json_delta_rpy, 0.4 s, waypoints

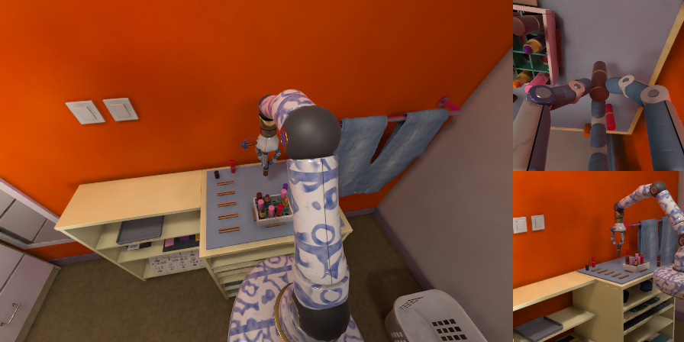R 567 -3 1001, 1 0 -100, 92 -39 1, 17, tips 0 -16 146, 15 9 146, -14 8 146. Base. Camera 19 137 1551, 67 -12 -73, -18 -98 0

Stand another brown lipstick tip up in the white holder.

{"arm": {"position": {"x": -98.3, "y": -27.7, "z": 32.8}, "rotation": {"roll": 0.0, "pitch": 0.6, "yaw": 0.0}, "grip": 0.02, "thumb": {"thumb_x": 0.0, "thumb_y": 10.8, "thumb_z": -5.1}, "index": {"index_x": -14.0, "index_y": -8.0, "index_z": -7.0}, "middle": {"middle_x": 13.9, "middle_y": -8.0, "middle_z": -8.0}}, "base": {"forward": -0.1, "left": -0.1, "turn_left": 0.0}}
